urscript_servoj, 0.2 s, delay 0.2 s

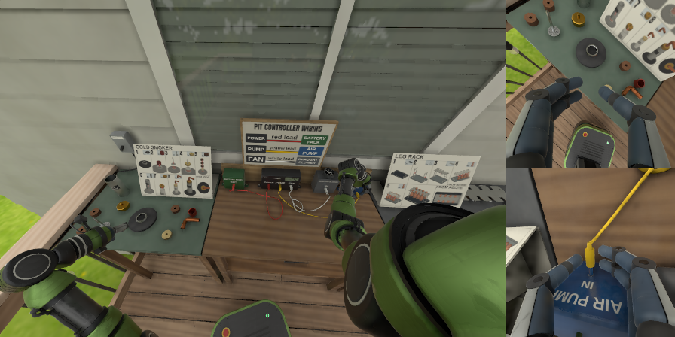R joints 43 35 59 -51 -74 -108, 463 -742 55, -10 -23 -97, 32 91 -25, 23, tips 0 -21 146, 12 20 146, -12 20 147. L joints 36 4 132 58 -105 92, 498 368 231, 57 8 -82, 30 -95 12, 23, tips 0 20 145, 12 -20 147, -12 -20 147. Torso joints 677. Base. Head -17 46. Camera 111 -25 824, 66 -21 -72, -30 -95 0
servoj([0.7590, 0.6027, 1.0301, -0.8946, -1.2840, -1.8888]) # right
rq_move(208) # right
set_thumb([0.000, -0.021, 0.146]) # right
set_index([0.012, 0.020, 0.146]) # right
set_middle([-0.012, 0.020, 0.147]) # right
servoj([0.6362, 0.0683, 2.2972, 1.0051, -1.8332, 1.6102]) # left
rq_move(208) # left
set_thumb([0.000, 0.020, 0.145]) # left
set_index([0.012, -0.020, 0.147]) # left
set_middle([-0.012, -0.020, 0.147]) # left
set_torso([0.677])
set_base([0.000, 0.000, 0.0000])
set_head([-0.3017, 0.8009])

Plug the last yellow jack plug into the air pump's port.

servoj([0.7677, 0.5718, 1.0744, -0.8894, -1.2861, -1.9054]) # right
rq_move(234) # right
set_thumb([0.000, -0.013, 0.146]) # right
set_index([0.012, 0.014, 0.147]) # right
set_middle([-0.012, 0.012, 0.147]) # right
set_thumb([0.000, 0.021, 0.145]) # left
set_index([0.012, -0.020, 0.146]) # left
set_middle([-0.012, -0.020, 0.146]) # left
